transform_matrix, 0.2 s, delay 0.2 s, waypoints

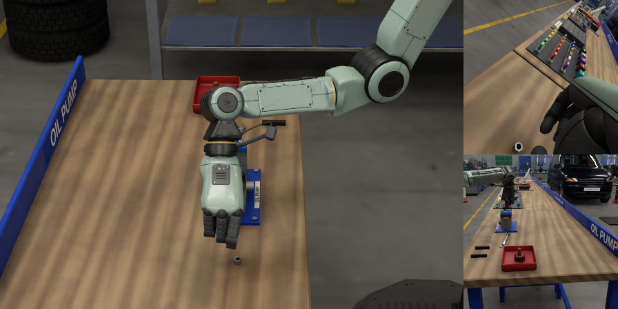R 548 327 881, -1 -1 -100, -1 100 -1, 9, tips 22 36 128, 24 77 130, 8 52 89, -14 49 80. Base. Camera 471 1494 1859, 5 -83 -56, -100 -5 -2
matrix: -1.000 -0.008 -0.006 0.548 -0.008 1.000 -0.009 0.327 0.006 -0.009 -1.000 0.881; gripper: 0.009; thumb: 0.022 0.036 0.128; index: 0.024 0.077 0.130; middle: 0.008 0.052 0.089; ring: -0.014 0.049 0.080
base: 0.000 0.000 0.000

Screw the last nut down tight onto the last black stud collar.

matrix: -1.000 -0.005 0.001 0.548 -0.005 1.000 -0.003 0.327 -0.001 -0.003 -1.000 0.849; gripper: 0.011
